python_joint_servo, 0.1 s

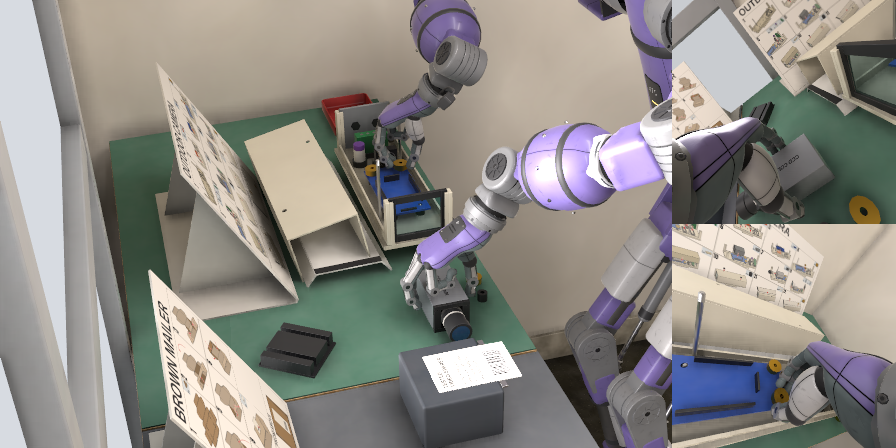R joints 99 41 -97 124 40 -101 117, 454 -138 38, 1 0 -100, 83 -56 1, 21, tips 15 29 125, 24 65 125, 6 65 125, -10 40 66. L joints 115 56 -122 116 34 -52 85, 493 211 -6, 0 2 -100, -100 3 0, 71, tips 15 -4 125, 24 -89 126, 6 -90 125, -10 -40 66. Torso joints 461. Base. Camera 908 1471 959, -17 -83 -53, -97 24 -6
right.servo_j([1.733, 0.709, -1.684, 2.158, 0.703, -1.762, 2.050])
right.gripper.move(0.021)
right.move_thumb(0.015, 0.029, 0.125)
right.move_index(0.024, 0.065, 0.125)
right.move_middle(0.006, 0.065, 0.125)
right.move_ring(-0.010, 0.040, 0.066)
left.servo_j([2.004, 0.980, -2.133, 2.031, 0.598, -0.910, 1.483])
left.gripper.move(0.071)
left.move_thumb(0.015, -0.004, 0.125)
left.move_index(0.024, -0.089, 0.126)
left.move_middle(0.006, -0.090, 0.125)
left.move_ring(-0.010, -0.040, 0.066)
torso.move(0.461)
base.move(0.000, 0.000, 0.000)

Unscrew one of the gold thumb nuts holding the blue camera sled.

right.servo_j([1.730, 0.702, -1.679, 2.146, 0.716, -1.775, 2.058])
right.gripper.move(0.018)
right.move_thumb(0.015, 0.029, 0.124)
right.move_index(0.024, 0.061, 0.125)
right.move_middle(0.006, 0.064, 0.125)
left.servo_j([2.003, 0.980, -2.133, 2.030, 0.598, -0.910, 1.483])
left.move_middle(0.006, -0.091, 0.125)
